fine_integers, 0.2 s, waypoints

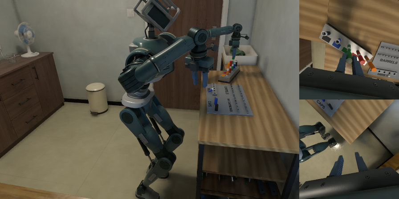R 369 -335 1112, 8 15 -98, 91 -42 1, 36. L 491 593 982, 0 0 -100, 13 -99 0, 18. Base. Camera 488 -1220 1486, -33 83 -45, 93 35 -5
36896,-33545,111183,-25629,-16425,-2272,3618,49116,59276,98191,-31316,-2026,-76,1806,0,0,0

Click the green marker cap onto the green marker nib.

36894,-33529,111186,-25629,-16426,-2268,3617,49159,59266,98156,-31344,-2047,-66,10,-2,3,0
